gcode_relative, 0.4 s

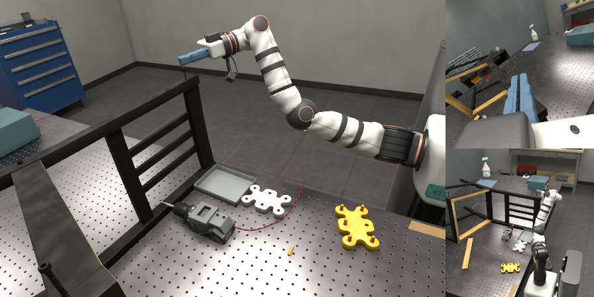R 252 -705 380, 80 -59 -12, -60 -79 -14, 3. Camera 876 -182 627, -68 -47 -56, -51 86 -10

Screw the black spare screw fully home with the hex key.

G91 G1 X2.9 Y1.1 Z-0.5 A-0.3 B4.6 C-29.9 S0.0
